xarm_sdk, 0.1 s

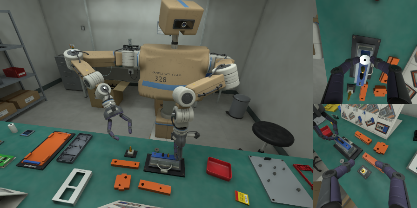R 409 -205 159, 46 54 -70, 62 -76 -18, 50, tips 0 -33 146, 0 33 146. L 432 58 91, 0 0 -100, 98 20 0, 21, tips 0 19 145, 0 -18 145. Base. Camera 903 9 641, -85 -10 -51, -14 99 3
right.set_servo_cartesian([409.3, -205.5, 158.8, -165.3, -43.3, 28.9])
right.set_gripper_position(337)
right.move_thumb(0.0, -33.5, 146.4)
right.move_index(0.0, 33.1, 146.5)
left.set_servo_cartesian([432.2, 57.7, 90.6, -180.0, 0.1, 101.4])
left.set_gripper_position(141)
left.move_thumb(0.0, 19.4, 145.2)
left.move_index(0.0, -18.1, 145.4)
base.move(0.0, 0.0, 0.0)

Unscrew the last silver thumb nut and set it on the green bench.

right.set_servo_cartesian([409.2, -205.5, 159.2, -165.3, -43.3, 28.9])
right.set_gripper_position(339)
right.move_index(0.0, 32.6, 146.4)
left.set_servo_cartesian([431.5, 59.6, 91.4, -180.0, 0.1, 131.4])
left.set_gripper_position(41)
left.move_thumb(0.0, -1.3, 136.3)
left.move_index(0.0, 9.8, 131.6)
base.move(-0.1, 0.0, 0.0)
